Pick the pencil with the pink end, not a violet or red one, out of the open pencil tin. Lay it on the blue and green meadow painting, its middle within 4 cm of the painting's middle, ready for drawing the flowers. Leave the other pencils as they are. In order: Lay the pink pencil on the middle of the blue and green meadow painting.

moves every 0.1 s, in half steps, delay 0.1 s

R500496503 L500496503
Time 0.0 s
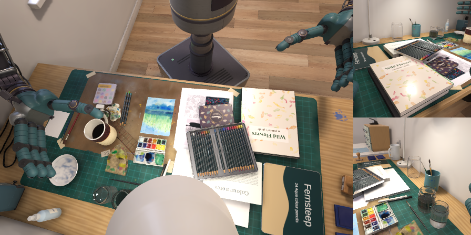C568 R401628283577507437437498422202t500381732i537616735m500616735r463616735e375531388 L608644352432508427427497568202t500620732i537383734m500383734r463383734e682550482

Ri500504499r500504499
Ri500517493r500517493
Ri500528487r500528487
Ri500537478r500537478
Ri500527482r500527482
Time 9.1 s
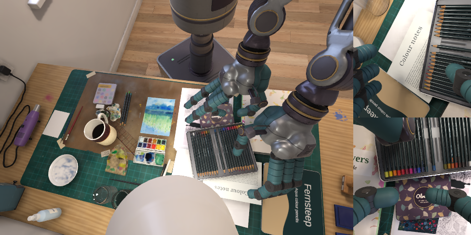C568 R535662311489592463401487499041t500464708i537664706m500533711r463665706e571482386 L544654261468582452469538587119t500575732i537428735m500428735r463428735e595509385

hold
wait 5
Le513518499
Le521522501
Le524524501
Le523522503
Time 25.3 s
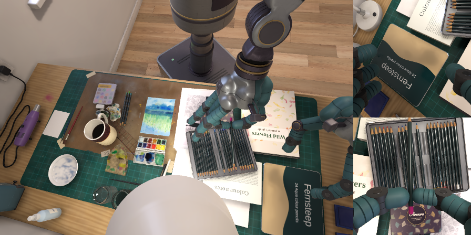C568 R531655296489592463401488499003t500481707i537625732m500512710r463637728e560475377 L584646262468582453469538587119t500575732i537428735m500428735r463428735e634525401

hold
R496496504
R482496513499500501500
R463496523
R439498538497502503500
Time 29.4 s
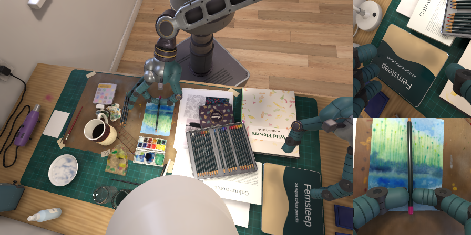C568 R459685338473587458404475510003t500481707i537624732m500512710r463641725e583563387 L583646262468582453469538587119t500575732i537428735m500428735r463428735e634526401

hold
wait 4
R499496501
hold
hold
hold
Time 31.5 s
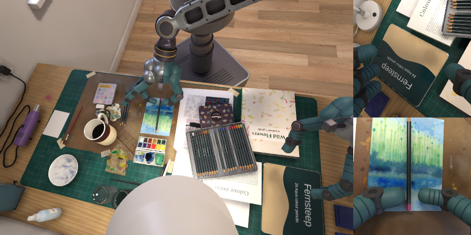C568 R459685338473587458404475510019t500474708i537654715m500522710r463651718e583564387 L583646262468582453469538587119t500575732i537428735m500428735r463428735e634526401

R499470501t500496500i500507494m500505500r500506495
R499456499t500491500m500509500r500506495
R499444493t500495500m500504500r500506494
R499432487t500492500m500508500
R496426479t500491506m500511508r500506494
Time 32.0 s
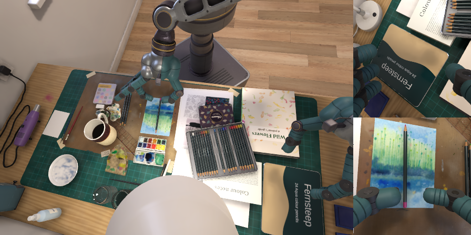C568 R459675337473587458404475509034t500467707i537664707m500530710r463655714e583557385 L583646262468582453469538587119t500575732i537428735m500428735r463428735e634526401

R494422472t500487516m500515519r500507494
R494428466t500488520m500507516r500507494
R494436463t500492515m500502510e494436483
R493450467m500503505r500506494
R496466476t500498503m500504504r500506494
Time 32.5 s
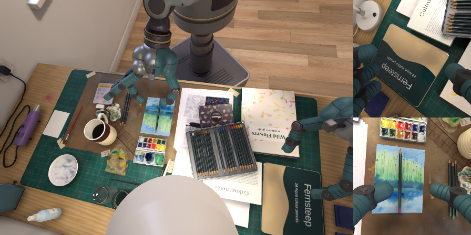C568 R457656328473587459404475509065t500451729i537664707m500544729r463657713e581536378 L583646262468582453469538587119t500575732i537428735m500428735r463428735e634526401

R497480486499500501500t500499500
R499490496r500507494
Rr500507494
hold
Rr500505495
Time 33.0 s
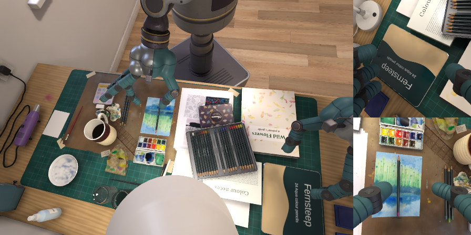C568 R457653325473587459404475509069t500450730i537664707m500547732r463661710e581534378 L583646262468582453469538587119t500575732i537428735m500428735r463428735e634526401

Rr500504496
Rr500504496
Rr500506495
hold
Rr500504496
Rr500500499
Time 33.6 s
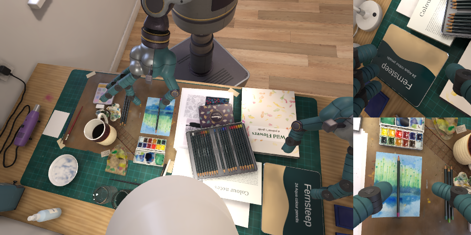C568 R457654325473587458404475509069t500450730i537664707m500547732r463665706e581534378 L583646262468582453469538587119t500575732i537428735m500428735r463428735e634526401

hold
hold
Rr500501500
hold
hold
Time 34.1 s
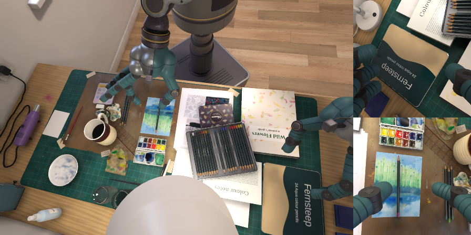C568 R457654325473587458404475509069t500450730i537664707m500547732r463665705e581534378 L583646262468582453469538587119t500575732i537428735m500428735r463428735e634526401

hold
hold
hold
hold
hold
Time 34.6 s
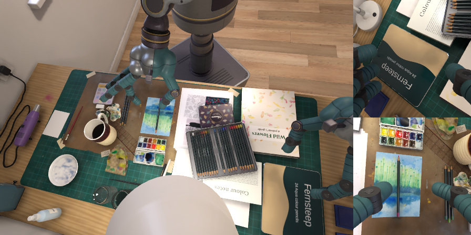C568 R457654325473587458404475509069t500450730i537664707m500547732r463665706e581534378 L583646262468582453469538587119t500575732i537428735m500428735r463428735e634526401

done
